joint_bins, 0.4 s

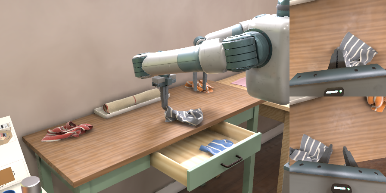R joints 87 37 -104 90 88 -74 74, 658 -231 977, 0 1 -100, -35 -94 -1, 46. L joints 76 13 -90 73 78 -83 60, 678 26 942, 0 0 -100, -2 -100 0, 2. Torso joints 839. Base. Camera -589 1182 1622, 73 -59 -34, -64 -77 -4

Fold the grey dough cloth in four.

131 128 123 128 131 131 128 91 136 141 124 140 137 128 67 6 127 128 128 128
